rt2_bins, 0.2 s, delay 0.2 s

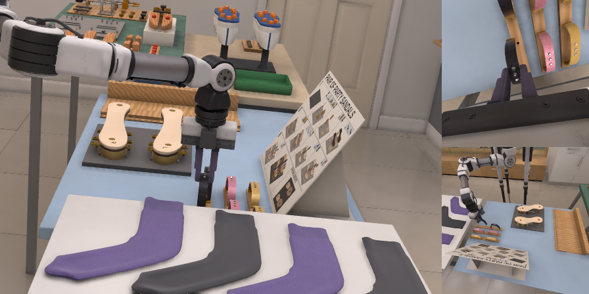R 747 -164 108, 1 0 -100, 100 -8 1, 17. Base. Camera 662 -1574 687, 7 94 -34, 99 -4 12

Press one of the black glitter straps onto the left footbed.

0 108 159 134 129 128 95 236 128 128 128
